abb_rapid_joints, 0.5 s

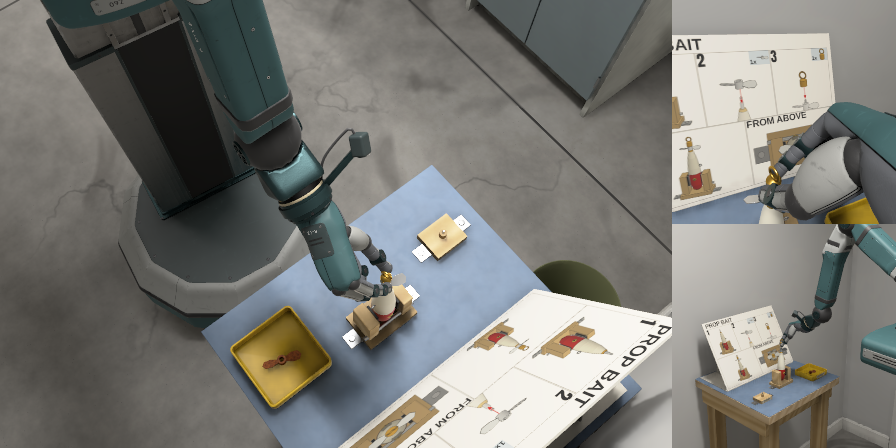R joints -7 45 123 -38 51, 604 102 189, 32 51 -80, 85 -53 0, 4, tips 16 32 125, 16 57 126, 7 45 66. Torso joints 869. Camera 821 -71 1022, -35 18 -92, 50 87 -2
MoveAbsJ [-6.9,45.3,122.6,-38.4,51.5], vmax, fine, tool0;
g_MoveTo 3.7;
Set_thumb [16.0,32.3,124.7];
Set_index [16.1,57.3,125.8];
Set_middle [6.6,44.6,66.2];
Set_torso [869.2];

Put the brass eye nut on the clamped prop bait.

MoveAbsJ [-7.0,47.3,121.7,-39.5,51.5], vmax, fine, tool0;
g_MoveTo 0.0;
Set_thumb [17.3,40.3,122.7];
Set_index [17.1,50.3,123.6];
Set_middle [6.6,44.7,66.3];
